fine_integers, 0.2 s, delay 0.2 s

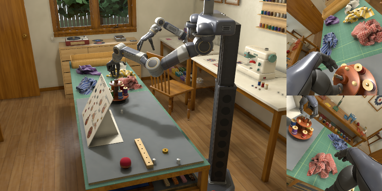R 440 -365 317, 0 0 -100, 97 26 0, 96, tips 15 -12 123, 21 106 124, 4 106 125, -13 107 122, -28 104 102. L 640 -51 211, -1 0 -100, -61 79 1, 40, tips 16 -19 124, 24 -75 126, 6 -74 125, -10 -41 62, -22 -39 56. Base. Camera 310 1778 841, 7 -92 -39, -100 -7 -2
43952,-36451,31743,-19087,-24916,0,9600,1496,-1205,12306,2109,10565,12424,397,10633,12532,-1252,10669,12163,-2813,10436,10223,63952,-5139,21139,10161,-29583,-62,4026,1555,-1911,12420,2365,-7465,12562,612,-7408,12499,-958,-4098,6244,-2157,-3922,5614,0,0,0

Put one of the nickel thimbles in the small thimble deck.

43964,-36424,31746,-19091,-24926,12,9600,1492,-1200,12307,2113,10562,12425,393,10631,12533,-1256,10666,12164,-2816,10434,10224,63904,-5134,22093,10146,-29567,-74,4062,1547,-1833,12419,2360,-7455,12564,691,-7419,12492,-956,-4052,6542,-2095,-3868,5965,-1,-2,-2
